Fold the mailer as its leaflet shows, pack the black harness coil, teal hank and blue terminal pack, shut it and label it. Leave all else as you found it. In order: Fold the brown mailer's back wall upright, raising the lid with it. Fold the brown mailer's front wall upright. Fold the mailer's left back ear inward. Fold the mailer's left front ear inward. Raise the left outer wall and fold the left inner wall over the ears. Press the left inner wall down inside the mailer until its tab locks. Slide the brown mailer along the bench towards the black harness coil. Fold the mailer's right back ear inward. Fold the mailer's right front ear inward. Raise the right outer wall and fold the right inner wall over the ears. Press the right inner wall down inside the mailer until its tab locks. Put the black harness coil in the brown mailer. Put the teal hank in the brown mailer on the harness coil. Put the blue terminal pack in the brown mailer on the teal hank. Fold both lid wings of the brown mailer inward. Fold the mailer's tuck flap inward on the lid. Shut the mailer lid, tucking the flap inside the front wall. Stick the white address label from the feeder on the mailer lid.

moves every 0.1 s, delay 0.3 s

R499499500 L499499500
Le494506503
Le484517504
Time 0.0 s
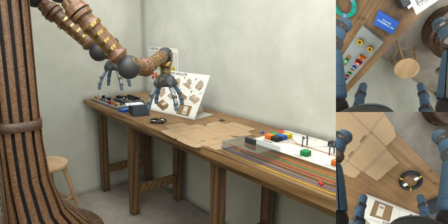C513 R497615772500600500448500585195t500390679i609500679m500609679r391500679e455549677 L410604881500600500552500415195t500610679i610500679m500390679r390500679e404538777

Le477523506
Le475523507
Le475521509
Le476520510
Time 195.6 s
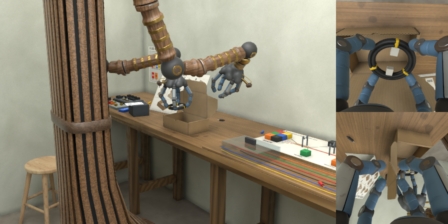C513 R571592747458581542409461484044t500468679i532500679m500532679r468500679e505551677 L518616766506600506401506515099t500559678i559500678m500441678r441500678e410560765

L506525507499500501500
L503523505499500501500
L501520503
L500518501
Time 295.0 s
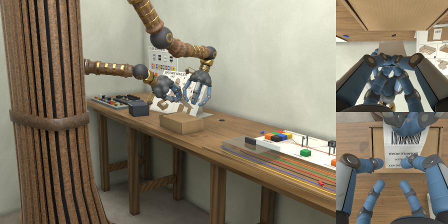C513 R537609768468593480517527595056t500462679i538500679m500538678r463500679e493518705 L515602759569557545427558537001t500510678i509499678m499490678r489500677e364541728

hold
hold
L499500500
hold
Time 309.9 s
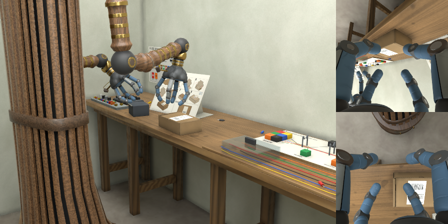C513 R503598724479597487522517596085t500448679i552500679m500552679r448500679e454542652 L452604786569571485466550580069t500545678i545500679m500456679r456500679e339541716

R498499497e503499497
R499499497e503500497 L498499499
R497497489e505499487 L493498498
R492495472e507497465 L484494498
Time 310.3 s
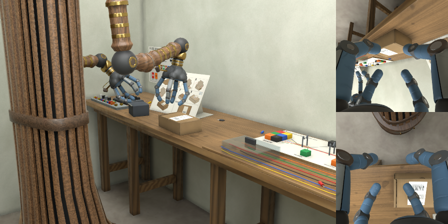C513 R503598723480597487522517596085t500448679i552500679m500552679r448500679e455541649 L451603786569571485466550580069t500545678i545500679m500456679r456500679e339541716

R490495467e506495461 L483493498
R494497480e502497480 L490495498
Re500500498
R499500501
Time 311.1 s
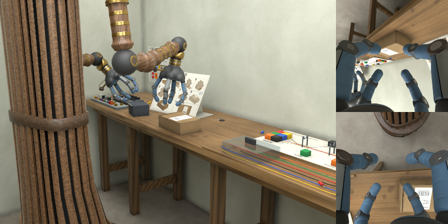C513 R500597713479597487522517596085t500448679i552500679m500552679r448500679e457540636 L446601786569571485466550580069t500545678i545500679m500456679r456500679e336540713

hold
R499499499
hold
hold
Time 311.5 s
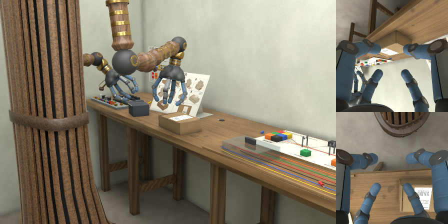C513 R500596713480597487522517596085t500448679i552500679m500552679r448500679e457540635 L446601786569571485466550580069t500545678i545500679m500456679r456500679e336540713

hold
R499499499
hold
hold
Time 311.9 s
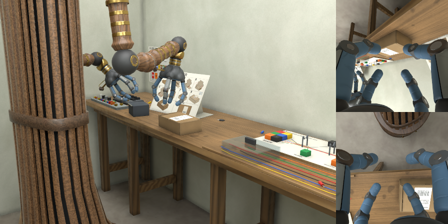C513 R500596713479597487522517596085t500448679i552500679m500552679r448500679e457540635 L446601786569571485466550580069t500545678i545500679m500456679r456500679e336540713

hold
hold
hold
hold
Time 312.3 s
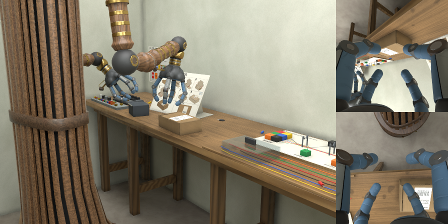C513 R500596713479597487522517596085t500448679i552500679m500552679r448500679e457540635 L446601786569571485466550580069t500545678i545500679m500456679r456500679e336540713

hold
hold
hold
hold
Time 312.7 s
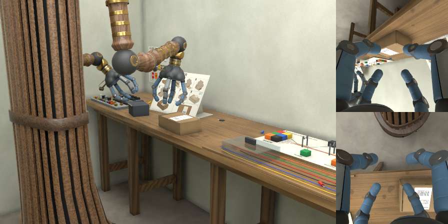C513 R500596713479597487522517596085t500448679i552500679m500552679r448500679e457540635 L446601786569571485466550580069t500545678i545500679m500456679r456500679e336540713

done
